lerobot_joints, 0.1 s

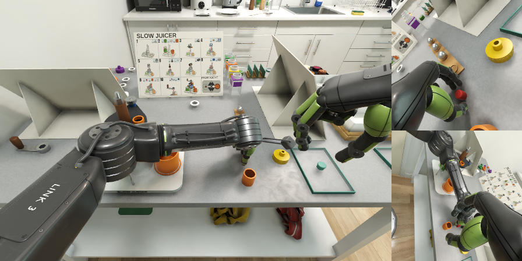R joints 97 67 -47 128 116 -89 15, 306 -194 1128, 1 0 -100, 57 82 0, 35, tips 15 22 125, 24 72 126, 7 72 125, -10 40 66, -22 39 60. L joints 82 -7 -95 68 49 -66 70, 536 -167 841, 0 -3 -100, -96 27 0, 33, tips 15 -23 124, 24 -71 125, 6 -71 126, -9 -40 66, -21 -40 59. Torso joints 361. Base. Head 0 41. Camera 106 -3 1337, 75 0 -66, 0 -100 0
{"right_j1.pos": 96.6, "right_j2.pos": 67.1, "right_j3.pos": -47.2, "right_j4.pos": 127.9, "right_j5.pos": 115.7, "right_j6.pos": -89.1, "right_j7.pos": 14.9, "right_grip.pos": 36, "right_thumb_x.pos": 14.9, "right_thumb_y.pos": 22.0, "right_thumb_z.pos": 124.7, "right_index_x.pos": 23.7, "right_index_y.pos": 71.6, "right_index_z.pos": 125.6, "right_middle_x.pos": 6.8, "right_middle_y.pos": 71.6, "right_middle_z.pos": 125.0, "right_ring_x.pos": -10.0, "right_ring_y.pos": 40.4, "right_ring_z.pos": 66.0, "right_little_x.pos": -21.6, "right_little_y.pos": 39.1, "right_little_z.pos": 59.6, "left_j1.pos": 81.6, "left_j2.pos": -7.2, "left_j3.pos": -94.7, "left_j4.pos": 68.1, "left_j5.pos": 49.3, "left_j6.pos": -66.1, "left_j7.pos": 70.3, "left_grip.pos": 35, "left_thumb_x.pos": 15.2, "left_thumb_y.pos": -22.6, "left_thumb_z.pos": 124.0, "left_index_x.pos": 23.7, "left_index_y.pos": -70.7, "left_index_z.pos": 125.4, "left_middle_x.pos": 6.0, "left_middle_y.pos": -71.5, "left_middle_z.pos": 125.7, "left_ring_x.pos": -9.3, "left_ring_y.pos": -40.1, "left_ring_z.pos": 65.9, "left_little_x.pos": -21.2, "left_little_y.pos": -39.6, "left_little_z.pos": 59.4, "t1.pos": 361.1, "forward.pos": 0.0, "left.pos": 0.0, "turn_left.pos": 0.0, "pan.pos": 0.0, "tilt.pos": 41.3}

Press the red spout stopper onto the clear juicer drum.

{"right_j1.pos": 96.6, "right_j2.pos": 67.1, "right_j3.pos": -47.2, "right_j4.pos": 127.9, "right_j5.pos": 115.7, "right_j6.pos": -89.1, "right_j7.pos": 14.9, "right_grip.pos": 37, "right_thumb_x.pos": 15.0, "right_thumb_y.pos": 22.1, "right_thumb_z.pos": 124.7, "right_index_x.pos": 23.7, "right_index_y.pos": 72.0, "right_index_z.pos": 125.7, "right_middle_x.pos": 6.8, "right_middle_y.pos": 71.2, "right_middle_z.pos": 125.2, "right_ring_x.pos": -10.1, "right_ring_y.pos": 40.6, "right_ring_z.pos": 65.9, "right_little_x.pos": -21.3, "right_little_y.pos": 39.6, "right_little_z.pos": 59.1, "left_j1.pos": 81.6, "left_j2.pos": -7.2, "left_j3.pos": -94.8, "left_j4.pos": 68.1, "left_j5.pos": 49.3, "left_j6.pos": -66.1, "left_j7.pos": 70.3, "left_grip.pos": 26, "left_thumb_x.pos": 15.3, "left_thumb_y.pos": -26.6, "left_thumb_z.pos": 125.0, "left_index_x.pos": 23.7, "left_index_y.pos": -65.7, "left_index_z.pos": 125.4, "left_middle_x.pos": 6.0, "left_middle_y.pos": -65.6, "left_middle_z.pos": 125.6, "left_ring_x.pos": -10.3, "left_ring_y.pos": -40.1, "left_ring_z.pos": 65.8, "left_little_x.pos": -21.2, "left_little_y.pos": -39.1, "left_little_z.pos": 59.5, "t1.pos": 361.1, "forward.pos": 0.0, "left.pos": 0.0, "turn_left.pos": 0.0, "pan.pos": -0.1, "tilt.pos": 41.4}
